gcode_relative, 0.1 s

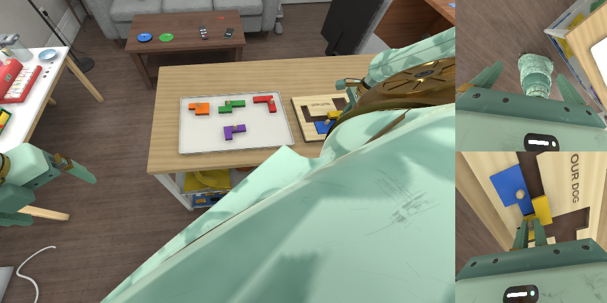R 147 -645 54, 0 0 -100, 75 -67 0, 13. L 389 142 237, 0 0 -100, 0 -100 0, 110. Head -41 62. Camera 109 -43 589, 35 -31 -88, -66 -75 0

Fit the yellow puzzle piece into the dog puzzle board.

T1 G91 G1 X0.2 Y-0.2 Z-2.5 A0.0 B0.0 C0.0 S0.0
